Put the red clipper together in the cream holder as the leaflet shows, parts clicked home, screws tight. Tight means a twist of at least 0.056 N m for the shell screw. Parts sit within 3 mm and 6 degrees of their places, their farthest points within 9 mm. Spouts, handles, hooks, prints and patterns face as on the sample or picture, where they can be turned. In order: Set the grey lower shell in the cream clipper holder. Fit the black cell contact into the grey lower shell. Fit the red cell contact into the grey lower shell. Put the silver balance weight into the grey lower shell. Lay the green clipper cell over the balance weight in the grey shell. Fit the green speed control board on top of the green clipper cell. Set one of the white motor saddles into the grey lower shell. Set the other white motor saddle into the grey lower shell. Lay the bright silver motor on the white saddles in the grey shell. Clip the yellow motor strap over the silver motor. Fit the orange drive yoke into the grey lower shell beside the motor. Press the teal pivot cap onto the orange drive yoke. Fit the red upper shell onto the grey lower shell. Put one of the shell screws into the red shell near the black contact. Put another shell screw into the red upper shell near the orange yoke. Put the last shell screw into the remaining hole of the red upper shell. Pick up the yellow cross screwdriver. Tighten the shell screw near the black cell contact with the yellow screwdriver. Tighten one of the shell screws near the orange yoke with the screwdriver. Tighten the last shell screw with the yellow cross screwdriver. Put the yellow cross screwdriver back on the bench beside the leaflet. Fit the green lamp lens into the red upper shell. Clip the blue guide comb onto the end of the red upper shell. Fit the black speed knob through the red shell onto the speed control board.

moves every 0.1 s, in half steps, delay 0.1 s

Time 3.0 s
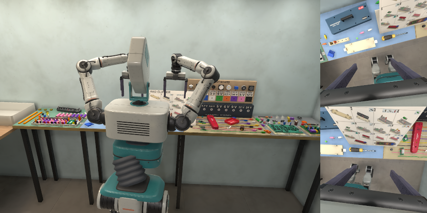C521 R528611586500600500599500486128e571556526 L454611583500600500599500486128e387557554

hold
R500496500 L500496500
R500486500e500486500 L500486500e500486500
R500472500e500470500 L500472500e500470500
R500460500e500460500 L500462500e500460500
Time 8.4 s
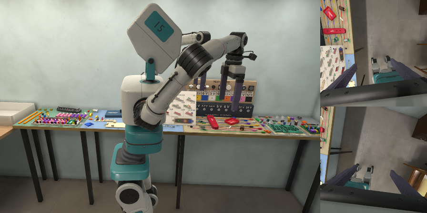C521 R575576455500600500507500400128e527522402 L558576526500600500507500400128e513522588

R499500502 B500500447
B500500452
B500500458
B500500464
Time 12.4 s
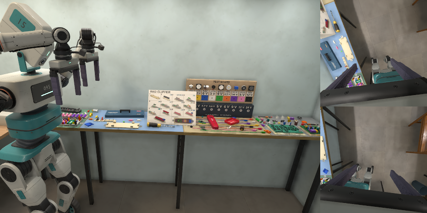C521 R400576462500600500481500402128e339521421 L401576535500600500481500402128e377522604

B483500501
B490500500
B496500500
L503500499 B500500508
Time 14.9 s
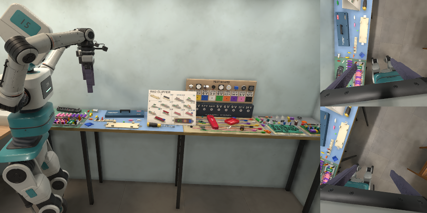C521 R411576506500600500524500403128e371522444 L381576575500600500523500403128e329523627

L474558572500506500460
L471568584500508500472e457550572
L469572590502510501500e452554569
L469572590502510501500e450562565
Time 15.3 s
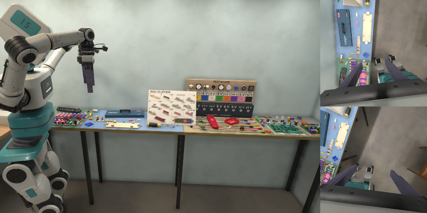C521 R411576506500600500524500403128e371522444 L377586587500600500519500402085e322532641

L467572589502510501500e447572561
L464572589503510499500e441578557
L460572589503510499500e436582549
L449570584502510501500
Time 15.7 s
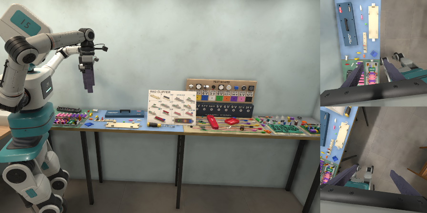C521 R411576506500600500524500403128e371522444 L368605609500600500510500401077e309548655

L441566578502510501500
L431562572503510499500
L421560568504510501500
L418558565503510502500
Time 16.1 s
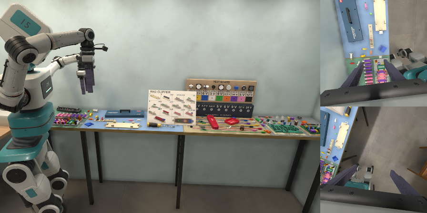C521 R411576506500600500524500403128e371522444 L357618625501600500503500400077e292572662

L416558564502510501500e401606468
L415558563502510501500e388578452
L411558565503510502500e384548440
L412556564503510502500e385518431
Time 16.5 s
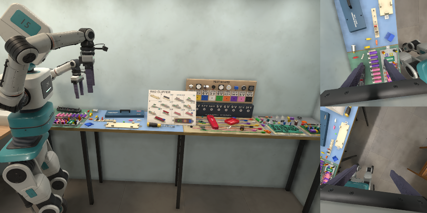C521 R411576506500600500524500403128e371521444 L340631638501600501495501400077e269596656

L413556565503508502500e391488425
L413556565503510502500e401460425
L413556565504510501500e419452427
L416554564503510499500
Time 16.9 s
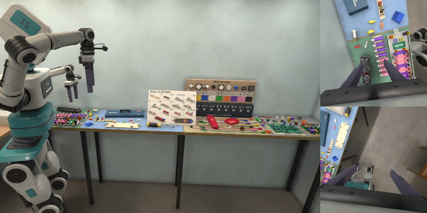C521 R411576506500600500524500403128e371521444 L318646654501600502487502401077e245595639

L421554560503510499500
L438548550502508501500
L457540536502506501500
L478532526e497508493
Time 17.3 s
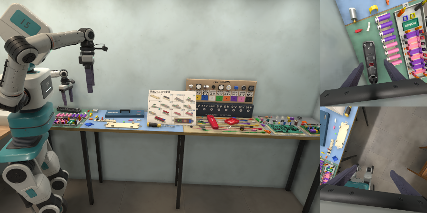C521 R411576506500600500524500403128e371521444 L302657666501600503480503402077e235592627

L492526516e503514499
L502514508e502508501
L503504502e502498504
L500500500e501496503
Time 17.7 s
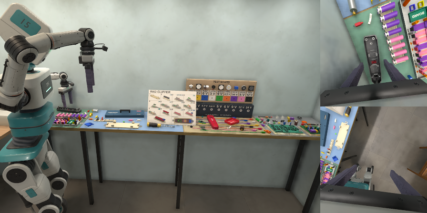C521 R411576506500600500524500403128e371521444 L298663671501600503478503402077e235593626

L500500500
hold
L500500500
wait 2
L500512500
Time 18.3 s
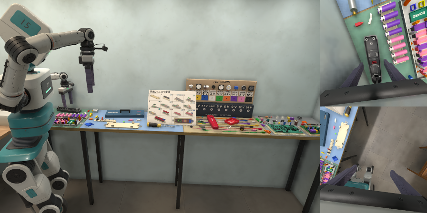C521 R411576506500600500524500403128e371522444 L298664671501600503478503402077e235593627

L500526500
L502530501
L502530501e503508502
L500532500e503514499
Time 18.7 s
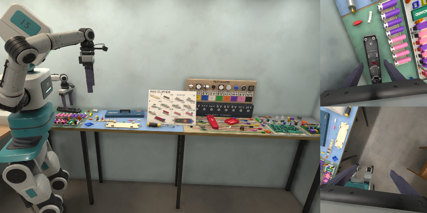C521 R411576506500600500524500403128e371522444 L298668671501600503478503402077e235593627

L500532500
L500528500
L500522500
L500512500
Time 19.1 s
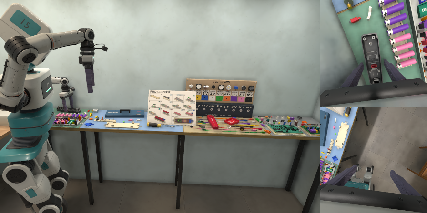C521 R411576506500600500524500403128e371522444 L298675671501600503478503402077e236595627

hold
L500500500
L500500500500500500460
L500500500500500500460
L500500500500500500460
hold
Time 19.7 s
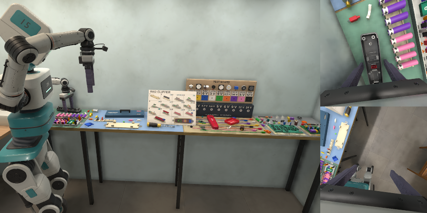C521 R411576506500600500524500403128e371522444 L298677671501600503478503402077e236595627

L500500500500500500460
L500500500500500500490
L500500500500500500490
L500500500500500500490
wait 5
L501484498
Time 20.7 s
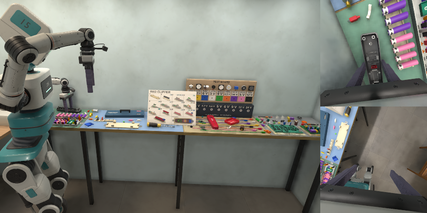C521 R411576506500600500524500403128e371522444 L298677671501600503478504402058e236595627

L501466496
L499444487e492490490
L503428478e490494486
L521428468
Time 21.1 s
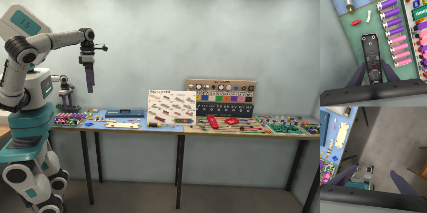C521 R411576506500600500524500403128e371522444 L298667669501600504479504402058e235594626

L544440462500498500500
L577464457499496502500
L603488451497496501500e557498577
L611498449498496499500e574498583
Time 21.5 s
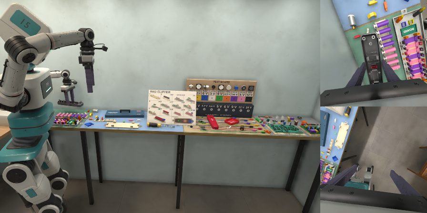C521 R411576506500600500524500403128e371521444 L311657660500600504481504402058e238591631

L614500448501496498500e586492584
L612500447499496497500e603484580
L613498450498496499500e613478575
L613498450498496499500
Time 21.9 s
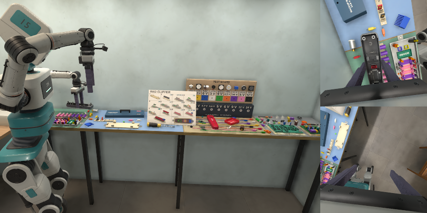C521 R411576506500600500524500403128e371522444 L333657650500600504483504402058e257589650

L614498448499496497500
L611498449499494497500
L611498449
L614500448500496500500
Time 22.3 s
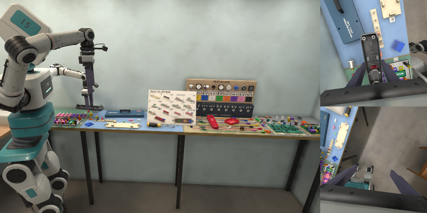C521 R411576506500600500524500403128e371522444 L360657638500600504487503401058e287583662

L615500450500496500500e640472492
L614498448499496497500e626476481
L613496450499496497500e619482469
L613498450499496497500e613490460
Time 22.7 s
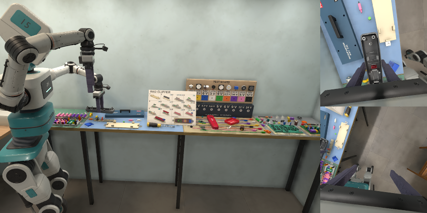C521 R411576506500600500524500403128e371521444 L385657626499600503491503400058e318577661

L613498450499496497500e611494449
L613498450501496498500e604500442
L613498450501496498500e598502433
L609500452499496497500e589506427
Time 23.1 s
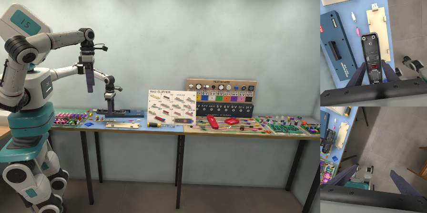C521 R411576506500600500524500403128e371521444 L410657615499600504494503400058e343575650

L601502457499496497500e575512427
L577512467e555512438
L549526480502498497500
L526534493
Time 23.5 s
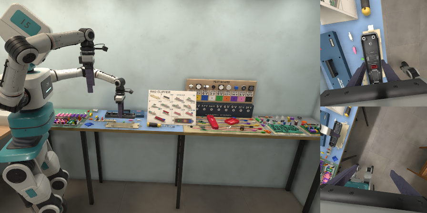C521 R411576506500600500524500403128e371521444 L430659606499600503497503400058e361578634

L511538498
L506534499
L502528501
L501516503
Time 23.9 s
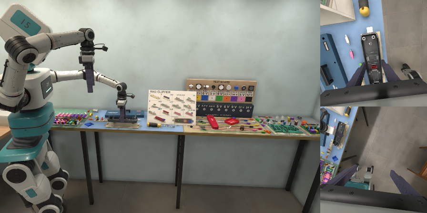C521 R411576506500600500524500403128e371521444 L432667605500600504497504400058e364582630

hold
hold
L500498500
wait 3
L499506497497500501500
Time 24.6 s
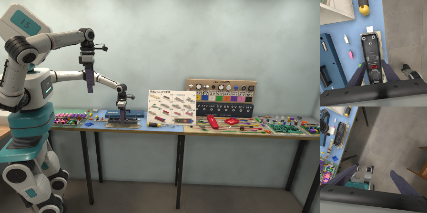C521 R411576506500600500524500403128e371522444 L432669605500600504497504400058e364584629

L499512497
L499516497
L501518498
L500518500
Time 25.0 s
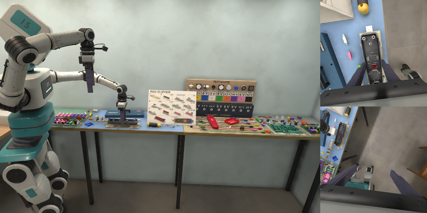C521 R411576506500600500524500403128e371522444 L432671605500600503497503400058e364585629

L500516500
L500516500
L500516500
L500516500
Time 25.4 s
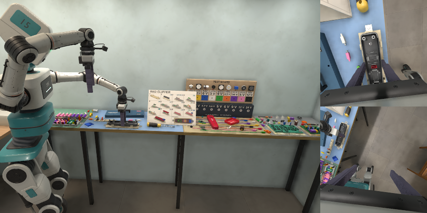C521 R411576506500600500524500403128e371521444 L432674605500600503497503400058e365587628

hold
hold
L500510500
L500504500
L500502500
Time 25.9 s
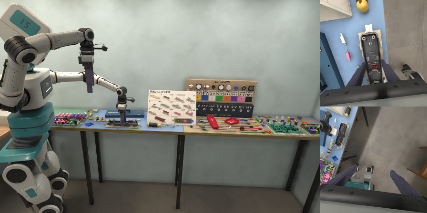C521 R411576506500600500524500403128e371522444 L432674605500600504497504400058e365587628

L500498500
hold
L501496498
hold
hold
L500496500499500502513
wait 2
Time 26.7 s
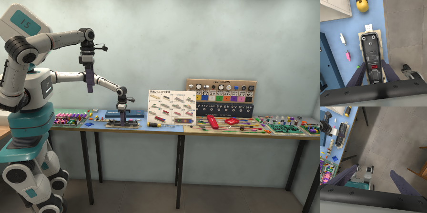C521 R411576506500600500524500403128e371522444 L432674605500600503498503400058e365587628

hold
L498502499
hold
L498494499
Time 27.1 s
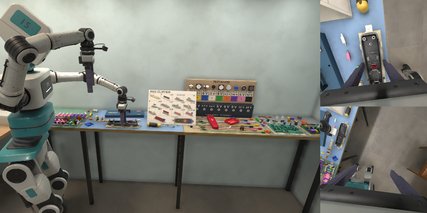C521 R411576506500600500524500403128e371521444 L432674605500600503497503400071e365587628

L498480499
L500462500e496476507
L499448502e494466508
L483446508499500502460
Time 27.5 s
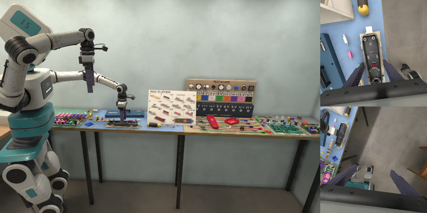C521 R411576506500600500524500403128e371522444 L432668605500600503497503400071e364584629

L458454516499500504460
L429472527499500509460
L406488536498500513500
L391498540499500516475e438490560
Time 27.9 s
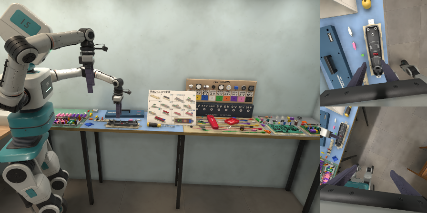C521 R411576506500600500524500403128e371521444 L421659609496600502497502400044e358578637

L387500543499500516500e437488554
L389500541499500516500
L387500540498500518500
L391502540498500518500
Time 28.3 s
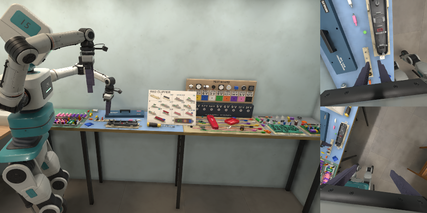C521 R411576506500600500524500403128e371522444 L396659618485599502497501400029e343576650

L397502539499500516500
L417508531498500513500
L446520519499500509500
L471528512e487506506
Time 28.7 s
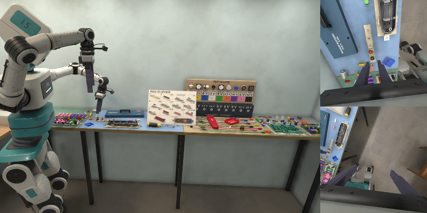C521 R411576506500600500524500403128e371522444 L378660625476597500497500400029e328578658

L488528504501500503500e500500500
L497522501e503504499
hold
hold
